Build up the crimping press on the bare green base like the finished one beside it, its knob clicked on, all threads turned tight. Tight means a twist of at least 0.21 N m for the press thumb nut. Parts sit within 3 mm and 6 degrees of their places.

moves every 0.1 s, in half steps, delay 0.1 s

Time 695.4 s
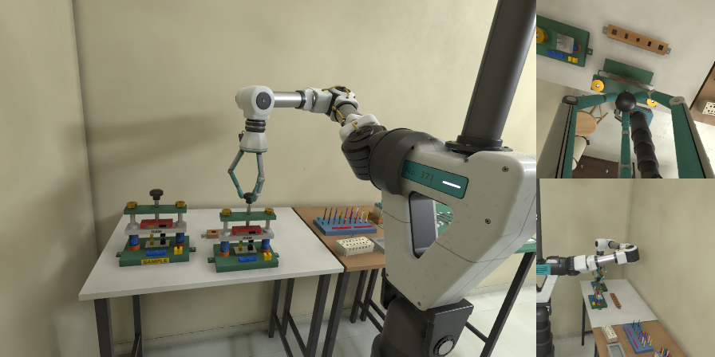C516 R498573440500600500600500505034t500477699i520512699m480512699e569494492

R502506499
R502506496
R502508496
R502498499
R502496499
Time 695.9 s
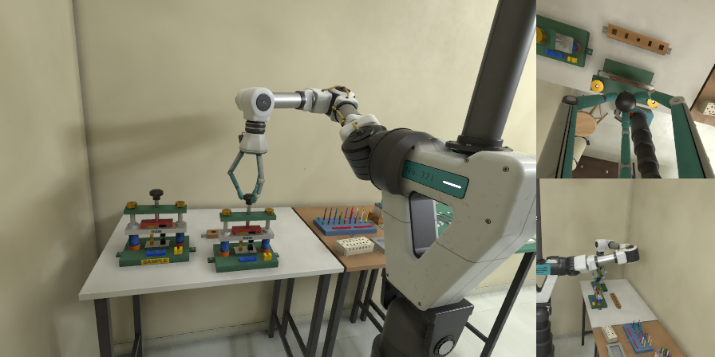C516 R498574440500600500600500505034t500477699i520512699m480511699e569494492

hold
hold
hold
hold
hold
R502494496
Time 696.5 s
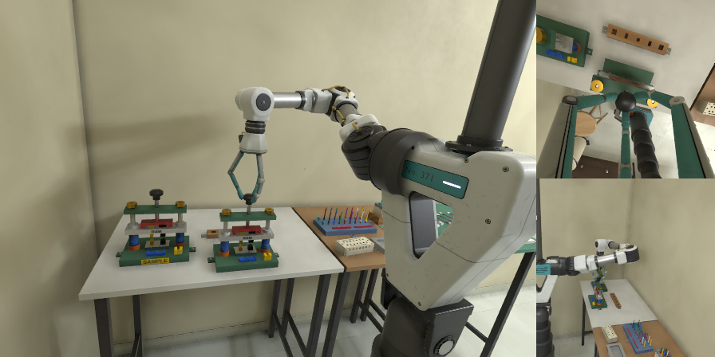C516 R498574440500600500600500505034t500477699i520512699m480511699e569494492

R502492496
R502490496
hold
R502492499
hold
